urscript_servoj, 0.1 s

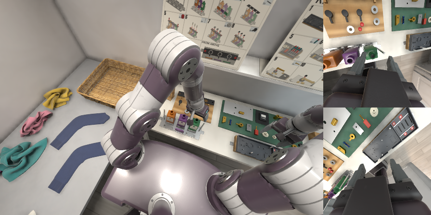R joints 33 23 15 106 1 36 -1, 376 -395 215, 0 1 -100, -53 -85 -1, 74. L joints -32 34 -4 129 72 10 -53, 378 -52 190, 17 -29 -94, -28 -93 24, 63. Torso joints 765. Base. Camera 6 22 825, 47 19 -86, 36 -93 0
servoj([0.5800, 0.4032, 0.2593, 1.8511, 0.0119, 0.6259, -0.0261]) # right
rq_move(55) # right
servoj([-0.5573, 0.5905, -0.0687, 2.2530, 1.2537, 0.1685, -0.9318]) # left
rq_move(85) # left
set_torso([0.765])
set_base([0.000, 0.000, 0.0000])

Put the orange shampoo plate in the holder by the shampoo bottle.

servoj([0.5804, 0.4028, 0.2592, 1.8513, 0.0127, 0.6275, -0.0271]) # right
servoj([-0.5056, 0.6739, -0.1945, 2.2141, 0.6387, 0.3065, -0.4386]) # left
set_base([0.000, 0.000, 0.0001])
